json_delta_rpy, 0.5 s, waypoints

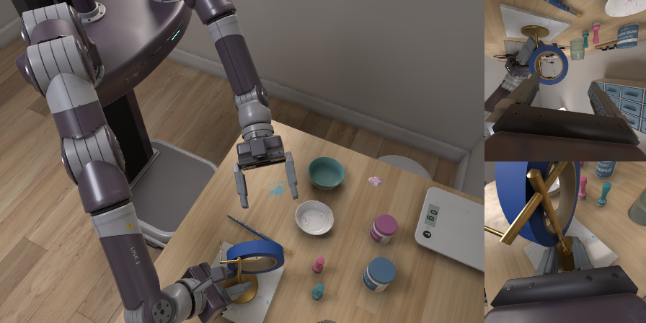R 565 -369 804, 37 69 -62, 88 -47 1, 30. L 558 -219 909, 57 -77 -31, 82 51 24, 94. Camera 698 -604 1610, -27 51 -82, 89 46 0

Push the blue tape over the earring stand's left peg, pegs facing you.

{"right": {"position": {"x": -30.4, "y": -55.6, "z": 48.7}}, "left": {"position": {"x": -0.2, "y": -0.4, "z": 0.7}, "rotation": {"roll": -0.1, "pitch": 0.0, "yaw": 0.0}}}
